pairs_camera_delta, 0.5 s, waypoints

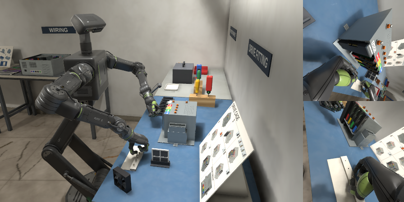R -59 261 1142, 3 93 37, 88 -20 42, 8, tips 17 31 106, 18 63 108, 7 44 74, -10 40 66, -21 39 59. L 19 65 1376, -6 33 -94, -55 -80 -24, 0, tips 15 -44 124, 21 -54 126, 4 -51 125, -13 -51 121, -28 -53 109. Base. Camera 676, -3 -93 -37

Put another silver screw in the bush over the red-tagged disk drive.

R: position x=+0 y=+0 z=+0 rotation rx=+0.5 ry=+0.0 rz=+0.1 grip=-7 thumb thumb_x=+0 thumb_y=+5 thumb_z=+0 index index_x=+1 index_y=-10 index_z=+0 middle middle_x=+0 middle_y=+0 middle_z=-1 ring ring_x=+0 ring_y=+0 ring_z=+0 little little_x=+0 little_y=+0 little_z=+0 | L: position x=+0 y=+0 z=+0 thumb thumb_x=+0 thumb_y=-3 thumb_z=-1 index index_x=+0 index_y=+3 index_z=-1 middle middle_x=+0 middle_y=+1 middle_z=+0 ring ring_x=+0 ring_y=+0 ring_z=+0 little little_x=+0 little_y=+0 little_z=+0 | base forward=+0 left=+0 turn_left=+0.0
